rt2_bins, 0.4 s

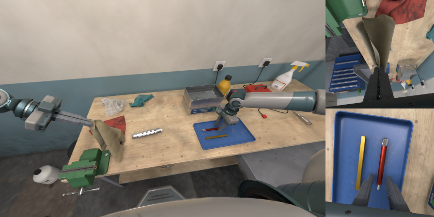R 476 -443 932, 0 1 -100, 100 0 0, 35. L 448 274 1172, 1 -77 -64, 100 1 0, 3. Base. Head -8 48. Camera 133 -11 1573, 66 -9 -75, -14 -99 0

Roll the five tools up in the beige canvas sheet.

0 128 142 154 128 128 128 168 128 128 128 128 128 128 253 128 128 128 128 128
